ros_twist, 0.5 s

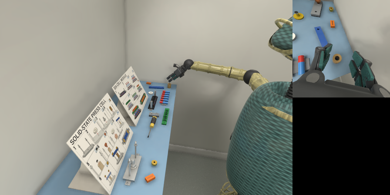R 915 -565 97, 67 -1 -74, -2 -100 -1, 62. Base. Camera 84 816 737, 56 -68 -47, -76 -64 3

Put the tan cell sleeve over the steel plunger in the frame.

twist: {linear: {x: 0.020, y: 0.010, z: -0.045}, angular: {x: 0.00, y: 0.00, z: 0.00}}
gripper: {position: 0.048}
cmd_vel: {linear: {x: 0.000, y: 0.000}, angular: {z: 0.000}}
